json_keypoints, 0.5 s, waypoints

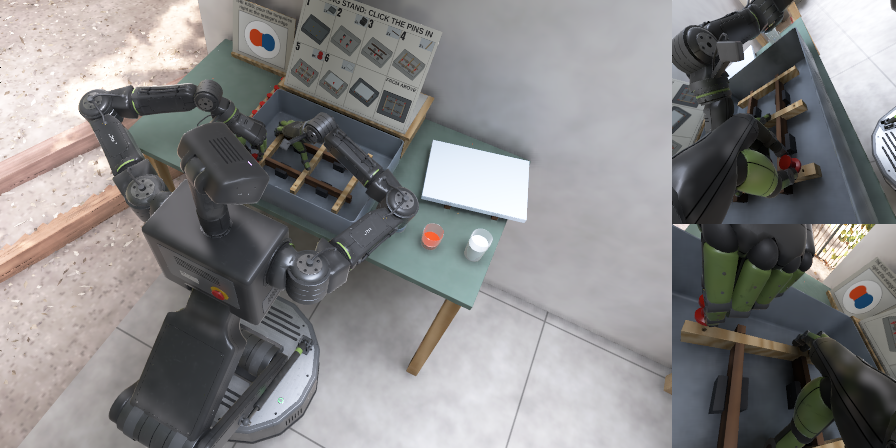R 457 69 838, -1 5 -100, 45 89 4, 96, tips 15 -36 107, 21 126 110, 4 128 111, -13 128 107, -30 122 88. L 354 133 885, 2 -5 -100, -25 97 -5, 0, tips 15 -36 125, 16 -58 126, 6 -44 67, -9 -41 60, -21 -41 54. Base. Camera -415 -462 2002, 51 21 -84, 46 -89 6
{"right": {"points": [458.5, 62.3, 957.7, 431.0, 16.7, 835.6, 483.0, 120.3, 840.3], "thumb": [14.8, -35.8, 106.8], "index": [21.1, 126.0, 110.2], "middle": [4.1, 127.6, 110.8], "ring": [-12.7, 127.7, 107.3], "little": [-29.6, 121.7, 87.5]}, "left": {"points": [351.0, 138.1, 1004.8, 351.2, 142.5, 884.4, 356.3, 122.8, 885.5], "thumb": [15.3, -35.6, 124.6], "index": [15.7, -58.4, 125.8], "middle": [6.2, -43.7, 67.1], "ring": [-9.5, -41.1, 59.6], "little": [-21.2, -40.8, 53.6]}, "base": [0.0, 0.0, 0.000]}

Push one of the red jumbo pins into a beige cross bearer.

{"right": {"points": [457.6, 58.2, 939.4, 429.9, 14.7, 816.5, 481.8, 118.2, 822.9], "thumb": [15.8, -22.5, 116.1], "index": [21.2, 125.2, 110.1], "middle": [5.0, 120.7, 114.8], "ring": [-12.8, 127.6, 107.4], "little": [-29.8, 123.1, 86.6]}, "left": {"points": [350.4, 138.5, 985.8, 351.3, 143.3, 865.5, 356.4, 124.0, 866.4], "thumb": [16.0, -42.9, 122.7], "index": [16.6, -51.8, 123.8], "middle": [6.2, -43.6, 66.8], "ring": [-9.5, -41.2, 59.5], "little": [-20.9, -40.8, 53.5]}, "base": [-0.1, 0.1, 0.000]}
